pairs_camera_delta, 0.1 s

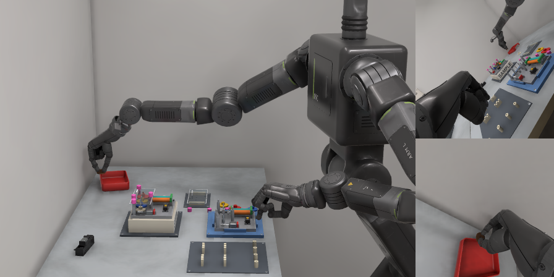R -347 95 2236, -1 94 33, -98 -7 17, 1, tips 15 36 124, 16 58 126, 7 44 65, -10 41 58, -21 41 52. L 132 197 1741, -55 74 38, 71 66 -27, 0, tips 21 -44 80, 17 -48 125, 6 -44 74, -10 -40 66, -22 -39 59. Base. Camera 762, 0 -96 -27

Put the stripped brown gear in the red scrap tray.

R: position x=-4 y=+16 z=+6 rotation rx=+0.4 ry=+0.8 rz=+0.8 grip=-1 thumb thumb_x=+1 thumb_y=+8 thumb_z=-2 index index_x=+1 index_y=-9 index_z=-3 middle middle_x=+0 middle_y=+0 middle_z=+1 ring ring_x=+0 ring_y=+0 ring_z=+0 little little_x=+0 little_y=+0 little_z=+0 | L: position x=+0 y=+0 z=+0 rotation rx=+0.0 ry=+0.0 rz=+0.1 thumb thumb_x=+0 thumb_y=+0 thumb_z=-1 index index_x=+0 index_y=+0 index_z=+0 middle middle_x=+0 middle_y=+0 middle_z=+0 ring ring_x=+0 ring_y=+0 ring_z=+0 little little_x=+0 little_y=+0 little_z=+0
